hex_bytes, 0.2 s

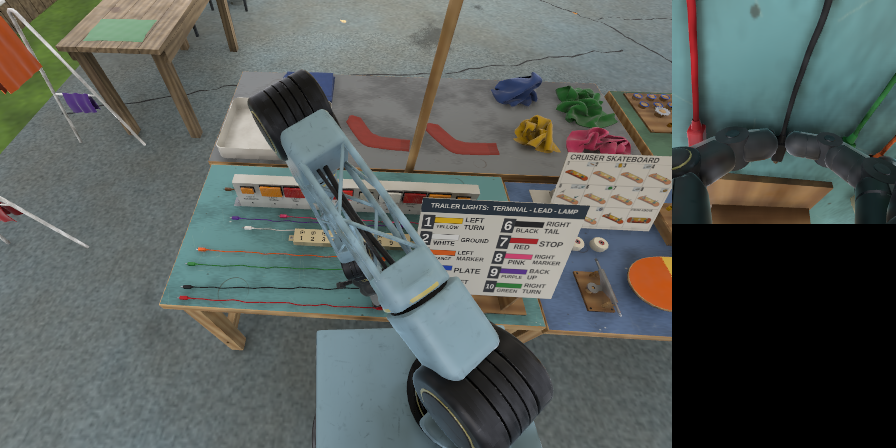R 138 1053 429, 28 95 13, -19 -8 98, 6, tips 0 -18 157, 30 122 160, 0 11 159, -30 106 170. Base. Head -2 57. Camera 1909, 0 83 55, 100 0 0

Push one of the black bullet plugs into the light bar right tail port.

7988126CF81B7F57EDFFF80080C7FD8007D681A8007F08038007D081C800800800800800
